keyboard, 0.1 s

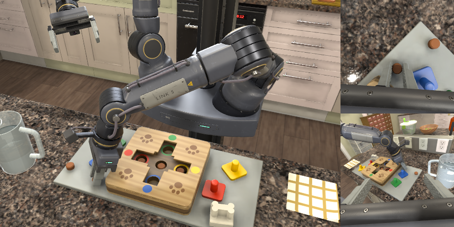R -277 406 831, 33 34 -88, -94 10 -32, 110. L -197 630 514, -32 94 -12, -36 0 93, 20. Camera 662, 0 63 78, 100 1 0

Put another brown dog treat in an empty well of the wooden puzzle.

L> r8 x20
